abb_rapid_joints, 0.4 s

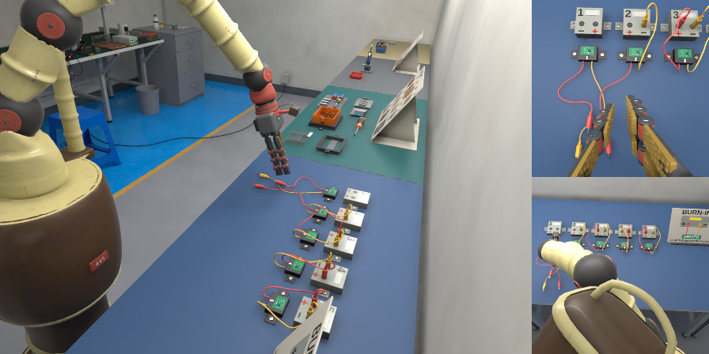R joints -46 34 5 101 -29 28 -114, 541 437 116, 34 2 -94, 8 -100 1, 20. Torso joints 204. Base. Camera 846 -488 639, -31 81 -50, 92 39 5
MoveAbsJ [-46.0,33.5,5.1,101.2,-29.4,28.1,-114.3], vmax, fine, tool0;
g_MoveTo 20.2;
Set_torso [203.5];
Set_base [0.0,0.0,0.0];

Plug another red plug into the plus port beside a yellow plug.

MoveAbsJ [-45.6,41.5,2.6,94.2,0.1,41.7,-141.2], vmax, fine, tool0;
